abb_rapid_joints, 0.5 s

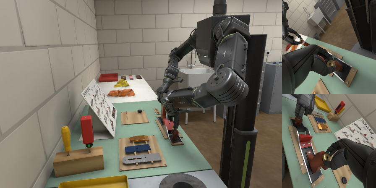R joints 42 60 -92 135 13 -52 52, 318 -121 988, -2 -2 -100, 76 65 -2, 19, tips 12 24 104, 19 56 105, 5 55 106, -8 35 47, -18 35 42. L joints 29 55 -75 115 75 -48 -59, 280 125 927, 1 1 -100, 27 96 2, 18, tips 13 -25 104, 20 -54 105, 6 -56 105, -8 -35 48, -18 -35 43. Torso joints 924. Base. Camera 421 1017 1357, 4 -96 -27, -100 -3 -3
T_ROB_R: MoveAbsJ [41.9,60.2,-91.6,134.5,13.5,-52.4,52.1], vmax, fine, tool0;
T_ROB_R: g_MoveTo 18.5;
T_ROB_R: Set_thumb [11.6,24.5,103.9];
T_ROB_R: Set_index [19.4,56.2,105.1];
T_ROB_R: Set_middle [4.8,55.0,105.6];
T_ROB_R: Set_ring [-8.5,35.5,47.2];
T_ROB_R: Set_little [-18.3,35.4,42.5];
T_ROB_L: MoveAbsJ [29.1,55.0,-75.2,114.8,75.1,-48.5,-59.3], vmax, fine, tool0;
T_ROB_L: g_MoveTo 18.2;
T_ROB_L: Set_thumb [13.3,-24.6,103.7];
T_ROB_L: Set_index [19.9,-54.3,104.8];
T_ROB_L: Set_middle [5.6,-56.4,105.0];
T_ROB_L: Set_ring [-8.3,-35.0,47.5];
T_ROB_L: Set_little [-18.2,-34.8,42.7];
Set_torso [924.1];
Set_base [0.0,0.0,0.0];

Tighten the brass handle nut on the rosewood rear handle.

T_ROB_R: MoveAbsJ [19.9,50.3,-73.7,137.1,-3.4,-80.2,73.3], vmax, fine, tool0;
T_ROB_R: g_MoveTo 21.6;
T_ROB_R: Set_thumb [11.0,22.4,103.4];
T_ROB_R: Set_index [19.4,58.2,105.0];
T_ROB_R: Set_middle [4.7,57.3,105.5];
T_ROB_R: Set_ring [-9.0,34.9,46.9];
T_ROB_R: Set_little [-18.0,35.4,42.3];
T_ROB_L: MoveAbsJ [49.7,38.6,-92.4,102.1,89.0,-79.1,-106.4], vmax, fine, tool0;
T_ROB_L: g_MoveTo 3.5;
T_ROB_L: Set_thumb [11.8,-36.1,100.2];
T_ROB_L: Set_index [19.2,-50.9,104.0];
T_ROB_L: Set_middle [5.3,-49.8,103.1];
T_ROB_L: Set_ring [-8.4,-35.6,47.0];
T_ROB_L: Set_little [-17.7,-34.0,43.3];
Set_torso [923.2];
